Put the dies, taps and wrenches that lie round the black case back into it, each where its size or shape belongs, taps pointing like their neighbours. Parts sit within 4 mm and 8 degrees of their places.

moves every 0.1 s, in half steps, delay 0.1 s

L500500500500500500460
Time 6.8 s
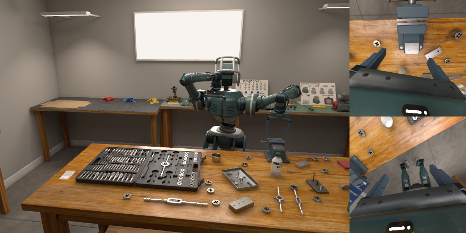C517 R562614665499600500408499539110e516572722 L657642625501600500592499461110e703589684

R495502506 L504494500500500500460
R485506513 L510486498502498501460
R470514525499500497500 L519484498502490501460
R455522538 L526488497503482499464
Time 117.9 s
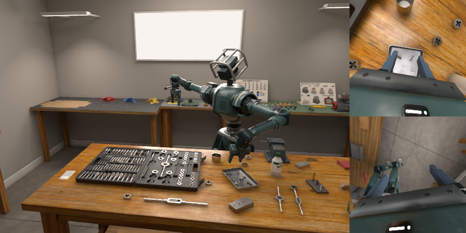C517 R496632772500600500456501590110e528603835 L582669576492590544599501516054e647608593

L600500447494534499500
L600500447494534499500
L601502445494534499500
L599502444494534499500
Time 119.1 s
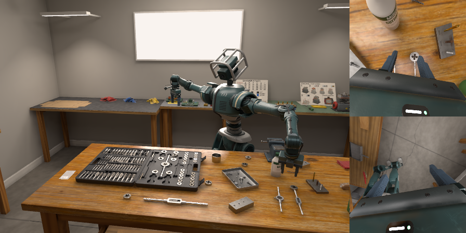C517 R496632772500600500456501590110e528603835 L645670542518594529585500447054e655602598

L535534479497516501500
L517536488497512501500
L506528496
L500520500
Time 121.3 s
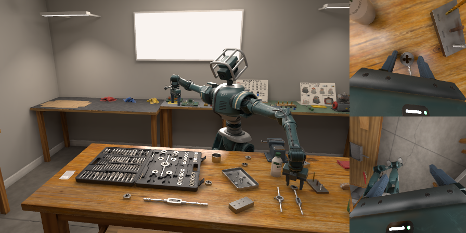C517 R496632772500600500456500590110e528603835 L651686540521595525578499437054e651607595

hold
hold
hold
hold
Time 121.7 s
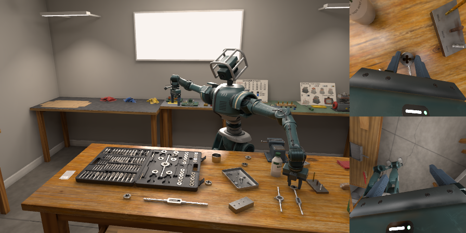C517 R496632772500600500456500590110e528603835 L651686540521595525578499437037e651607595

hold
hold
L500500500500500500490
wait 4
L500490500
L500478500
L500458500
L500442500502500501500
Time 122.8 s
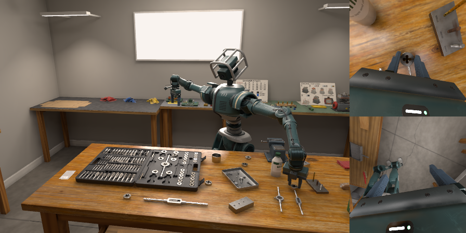C517 R496632772500600500456500590110e528603835 L651684540521595525578499437037e652606595

L500434500e519488512
L500438500
L500454500
L499472502
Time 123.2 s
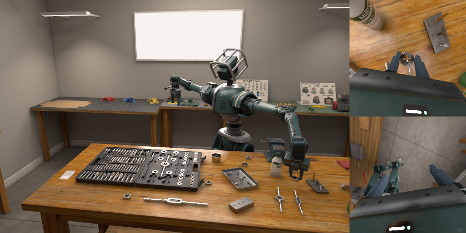C517 R496632772500600500456500590110e527603835 L651671539520595525578500437037e655603597

L499486502
L500496500
hold
hold
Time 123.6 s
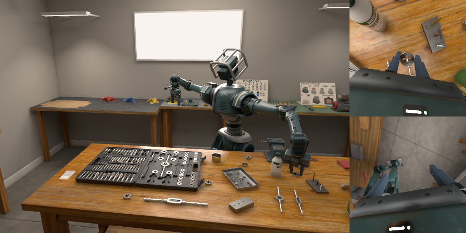C517 R496632772500600500456500590110e527603835 L651667540521595525578500437037e656602598

hold
hold
B504498495
B514492481
B526484462
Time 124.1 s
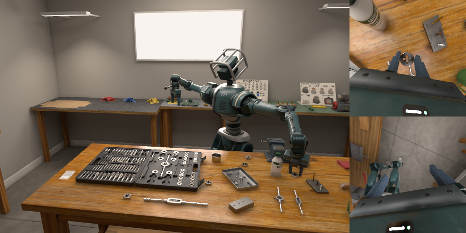C517 R496632773500600500457500590110e527603835 L648668539520595525577500437037e655602598

B535479449
B538477447
B533481454
B521487470
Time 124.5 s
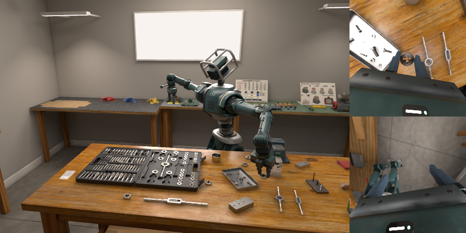C517 R486633791500600500470501595110e528603846 L603667537525594522567500426037e622602594

B509495486
B510496485
B523492470
L493500501500500500500 B536487454
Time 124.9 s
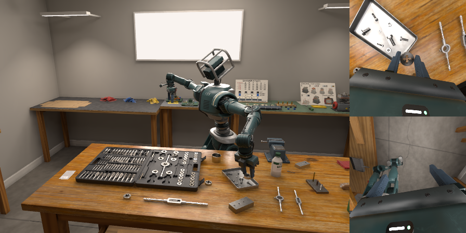C517 R485632798500600500477500597110e528603851 L585668537525595520562500422037e605602593

B542484447
B539485450
B528489464
B513495483
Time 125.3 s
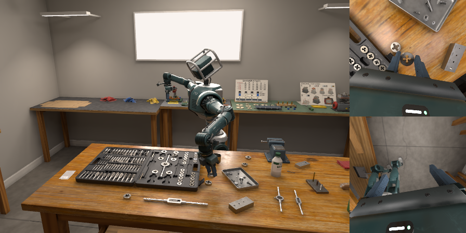C517 R477633815500600499492501600110e530603861 L535667542529594516549500413037e562602594

hold
hold
hold
hold
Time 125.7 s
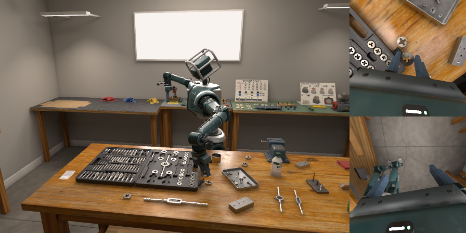C517 R478632816500600500493500600110e531603862 L534667542528595516549500413037e561602594

hold
hold
hold
hold
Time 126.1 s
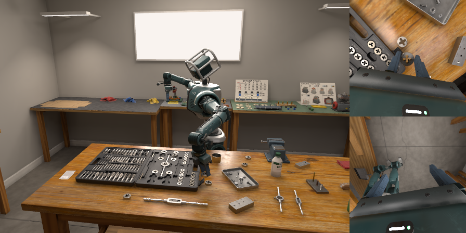C517 R478632816500600500493500600110e531603862 L534667542528595516549500413037e561602594

L495490502
L488484505
L471484513500496500500
L451486518500490500500
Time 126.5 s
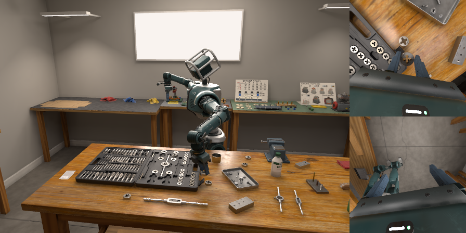C517 R478632816500600500493500600110e531603862 L532665543528595516549500413037e561602594

L439492524500482500500
L434496525500472500500
L433498527500466500500
L431498526501464498500
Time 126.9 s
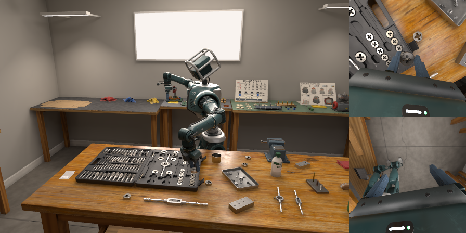C517 R478632816500600500493500600110e531603862 L519664548525595520563500422037e555605593

L430500528503464499500
L430500528502466501500
L431500526500466500500
L431502526500466500500
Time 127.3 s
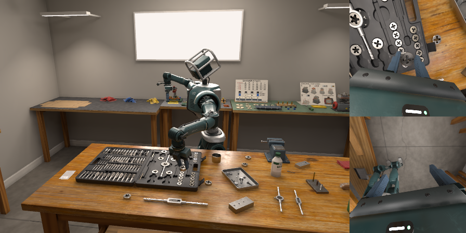C517 R478632816500600500493500600110e531603862 L503664554519595526581500442037e546610593

L434508525500466500500
L437512525500466500500
L445520522499470502500
L454528517499474502500
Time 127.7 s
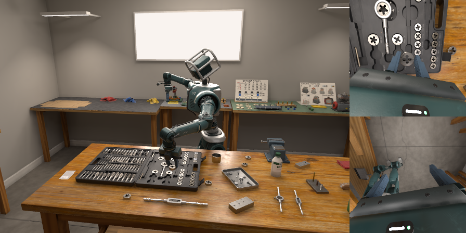C517 R478632816500600500493500600110e531603862 L488667559511595530594500467037e536615595

L471532510500476500500
L484534505500480500500
L492534503500484500500
L497530501500488500500
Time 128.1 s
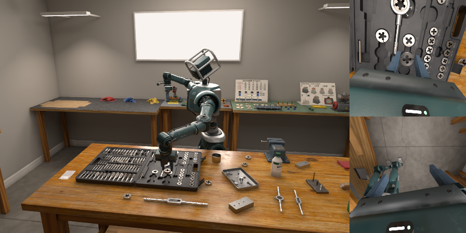C517 R478632816500600500493500600110e531603862 L484673561507595531598500480037e534617595

L500522500
L501514498
L500508500
hold
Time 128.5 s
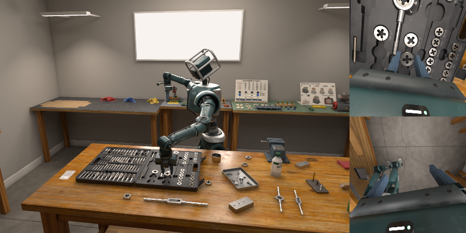C517 R478632816500600500493500600110e531603862 L483678561505595532599500484037e534618596

hold
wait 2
L503504499
L503508499
L503512499
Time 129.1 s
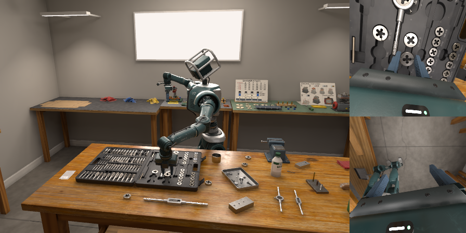C517 R478632816500600500493500600110e531603862 L484679561505595532599500484037e534619596

L500512500
hold
L500502500
hold
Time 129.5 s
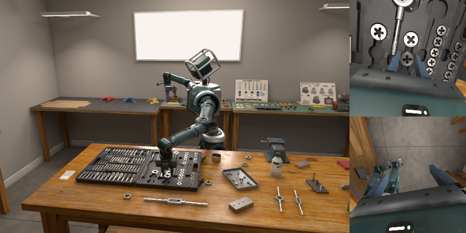C517 R478632816500600500493500600110e531603862 L484681561505595532599500484037e534619596

hold
L499504502
L499508502500500500510
L500506500500500500508
hold
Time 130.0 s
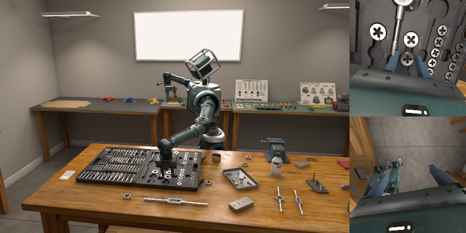C517 R478632816500600500493500600110e531603862 L484682561505595532599500484045e534620596

hold
L500498500
L500490500
L505480498500498500500
L526476497500494500500
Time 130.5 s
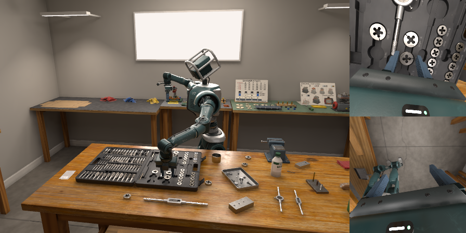C517 R478632816500600500493500600110e531603862 L484681561505595532599500484045e534619596

L550476493500488500509
L572482489500480500500
L585488486502474501500
L595494484502472501500
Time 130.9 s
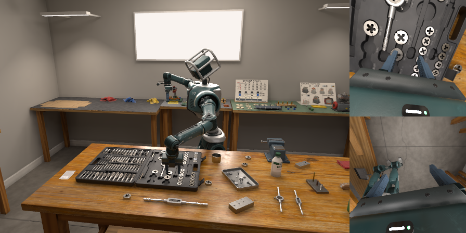C517 R478632816500600500493500600110e531603862 L494676560503595532600500493054e546613594

L597498483500472500500e571432506
L597500485500474500500e560444509
L591500487502474501500
L585500486500476500500
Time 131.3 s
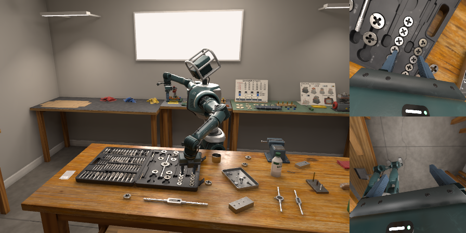C517 R478632816500600500493500600110e531603862 L514676557495595532599500514054e561599594

L575502488500480500500
L565504490500482500500
L554506491501484498500
L542508492501488498500
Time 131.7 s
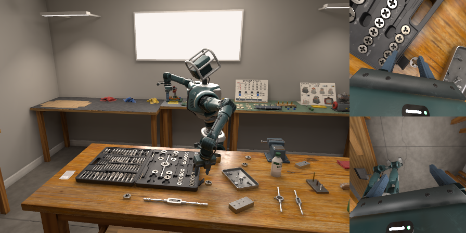C517 R478632816500600500493500600110e531603862 L531676554490595531595500530054e569592597

L532510494500492500500
L519512498
L507512499
L502510501
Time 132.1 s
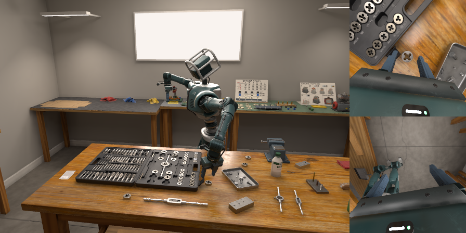C517 R478632816500600500493500600110e531603862 L538678553488595530593500536054e571591598

hold
hold
hold
hold
L496510503501500498500
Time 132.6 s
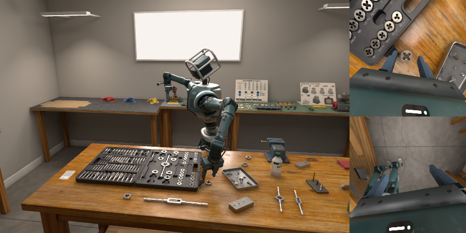C517 R478632816500600500493500600110e531603862 L539679553488595530593500536053e571592598

L498518504
L496524505
L491526505500502500500
L495524502
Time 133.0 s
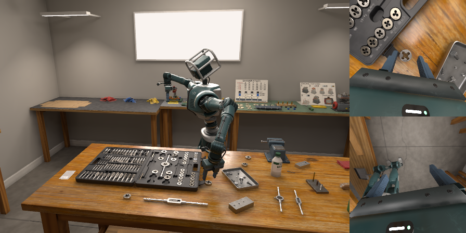C517 R478632816500600500493500600110e531603862 L539682553489595530593500536054e570593597

L500518500
L500516500
L500520500500500500476
hold
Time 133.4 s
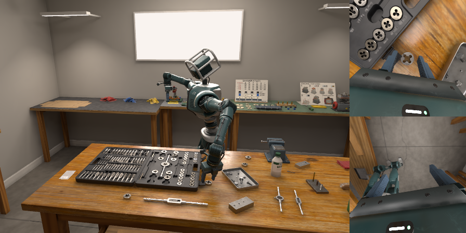C517 R478632816500600499493501600110e531603862 L538685553489595529593500536054e569594597

L504520500
hold
hold
hold
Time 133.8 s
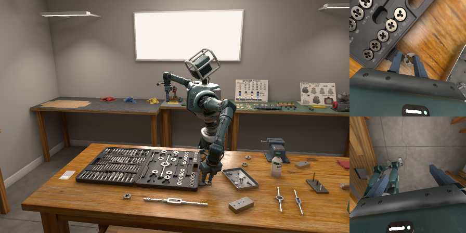C517 R477633816500600499493501600110e531603862 L537685553486595528593503536031e569595596

hold
hold
L501502498500500500500
hold
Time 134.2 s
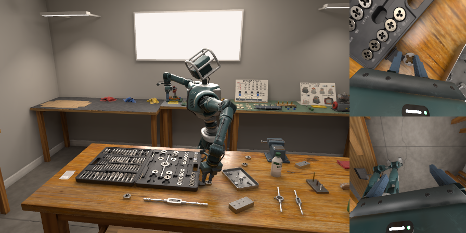C517 R477633816500600499493501600110e531603862 L537685553485595528593504536031e569595597

hold
hold
L500500500500500500500
hold
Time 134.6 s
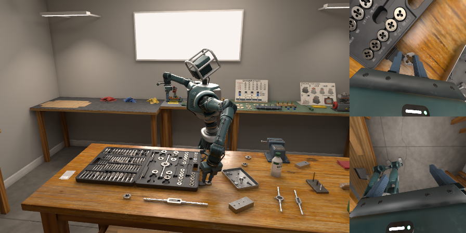C517 R478632816500600500493501600110e531603862 L537685553485595528593504536030e570594597

hold
hold
hold
L500500500500500500525
hold
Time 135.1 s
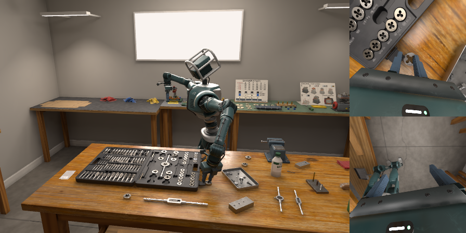C517 R478632816500600500493500600110e531603862 L536685553484595528593505536030e570594597

hold
hold
hold
hold
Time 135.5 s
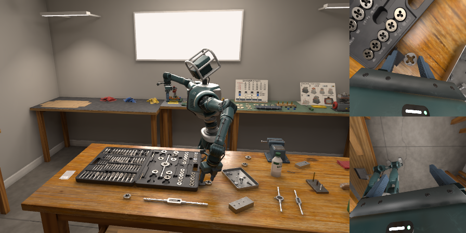C517 R478632816500600500493500600110e531603862 L536685553484595528593505536054e570594597

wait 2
L505492503
L512482504
L510476503
L504474502
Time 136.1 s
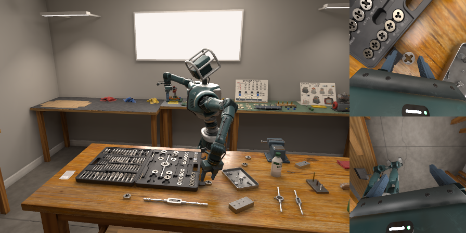C517 R478632816500600500493500600110e531603862 L538682553484595528593505536054e572592598

L500484500
L500494500
hold
hold
hold
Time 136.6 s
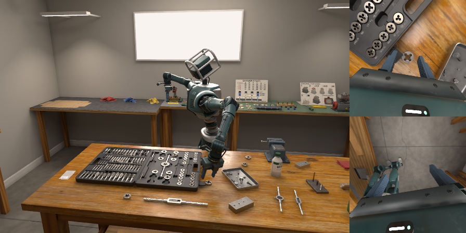C517 R478632816500600500493500600110e531603862 L538679553484595528593505536054e572591598

L500500500503504495500
L500498500503510490500
L500496500499516493500
L500496500497524496500
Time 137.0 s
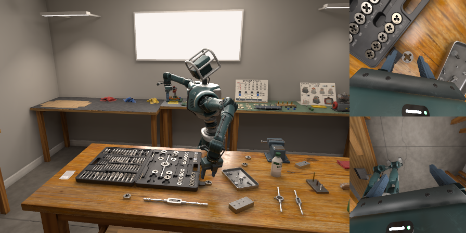C517 R478632816500600500493500600110e531603862 L538679553490595530595500531054e571591598

L500494500496530498500
L498494499494534499500
L496494498494536499500
L496494498494538499500
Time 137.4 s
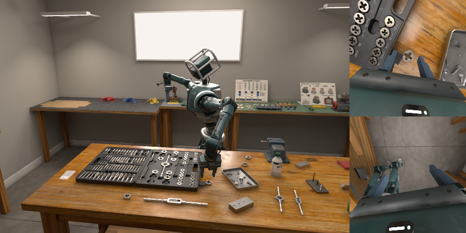C517 R478632816500600500493500600110e531603862 L538678553498596528600500509054e570591597

L495496497493538501500
L495496496495536502500
L495498496495536502500
L493500496495536502500
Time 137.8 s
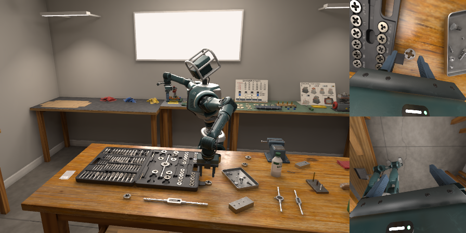C517 R478632816500600500493500600110e531603862 L537677552504597523598500481054e570591597

L493498496493538501500
L495498496495538502500
L495500496495536502500
L494500495495536502500
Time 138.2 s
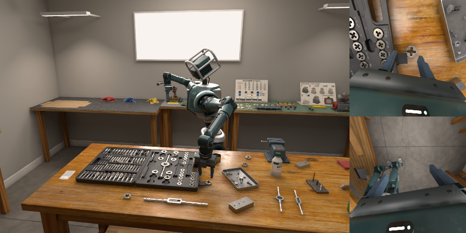C517 R478632816500600500493500600110e531603862 L536676551509598517589500454054e570591598

L494500495494536504500
L494500495496536505500
L495500496496538505500
L493500496496538505500
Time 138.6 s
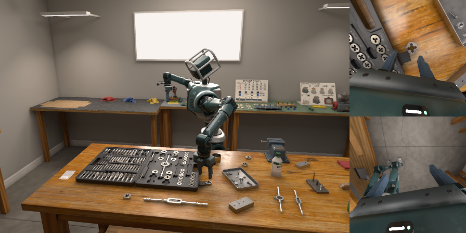C517 R478632816500600500493500600110e531603862 L534677550510599511572500431054e570590598

L495500496496536505500
L494500495497536505500
L495502496498536504500
L495502496496536505500
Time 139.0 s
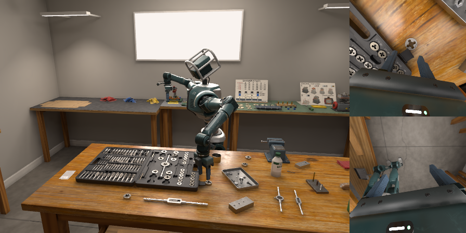C517 R478632816500600500493500600110e531603862 L533676549509599506550500413054e572590598

L494502495497536505500
L495502496497538505500
L495504496497538505500
L495504497499536506500
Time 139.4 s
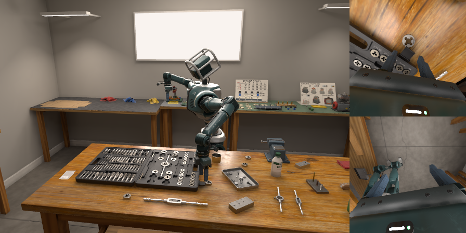C517 R478632816500600500493500600110e531603862 L532677548506600501524500403054e573590599

L496506498500532504500
L498506499500530504500
L498506499500526504500
L500504500500522504500
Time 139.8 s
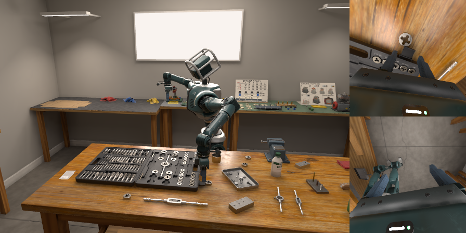C517 R478632816500600500493500600110e531603862 L531678548502600500499500400054e574591599

L500504500498518504500
L500502500499514502500
L500502500500510500500
L501502498500506500500
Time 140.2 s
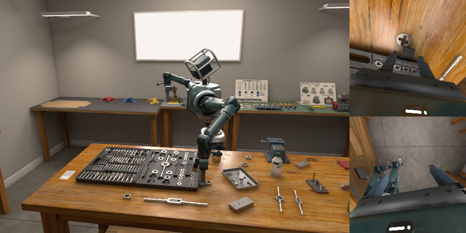C517 R478632816500600500493500600110e531603862 L531679548501600500487500401054e575591599

L501502498500504500500
L500500500
hold
hold
hold
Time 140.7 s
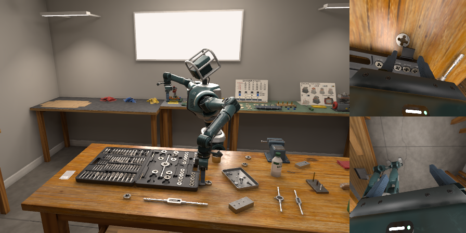C517 R478632816500600500493500600110e531603862 L531679548501600500484500401054e575591599

hold
hold
L503500499
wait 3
L496510500
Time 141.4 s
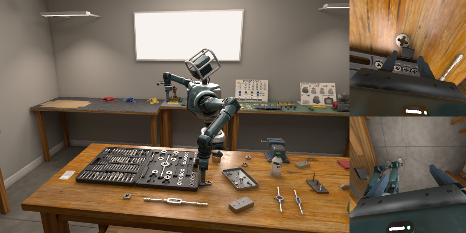C517 R478632816500600500493500600110e531603862 L531679547501600500484500401054e575591599

L494518499
L496520500
L498518499
L500518500
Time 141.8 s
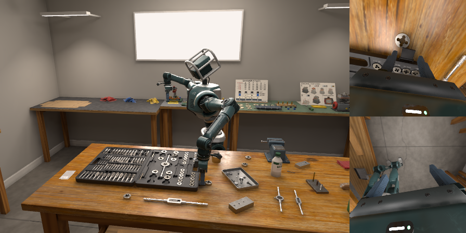C517 R478632816500600500493500600110e531603862 L530683547501600500484500401054e574592598

L500518500
L500518500
L500518500
L500512500
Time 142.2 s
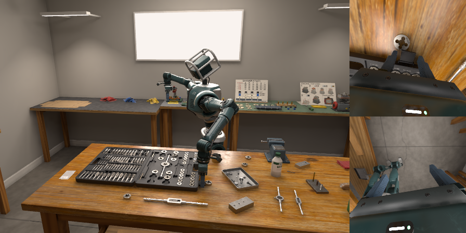C517 R478632816500600500493500600110e531603862 L531687547501600500484500401054e572594597

hold
hold
L500498500500500500478
hold
L500500500
